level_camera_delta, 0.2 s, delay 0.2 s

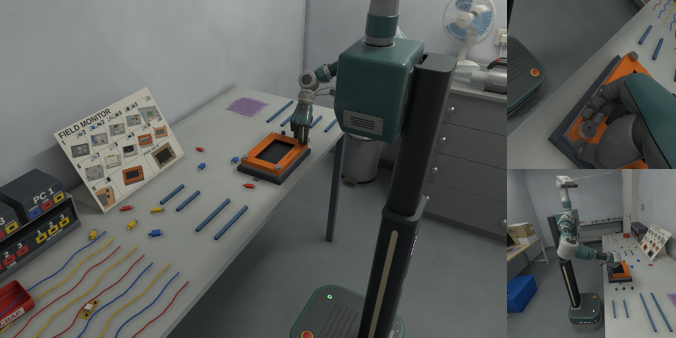R 187 846 1437, 1 100 0, -32 1 -95, 25, tips 15 27 124, 23 67 125, 6 66 125, -10 40 64, -22 39 57. Base. Camera 1715, -1 57 82, 100 2 0

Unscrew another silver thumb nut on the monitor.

R500498499500558502488t499507500i500495500m500498499r500500503l500500503 B500500500
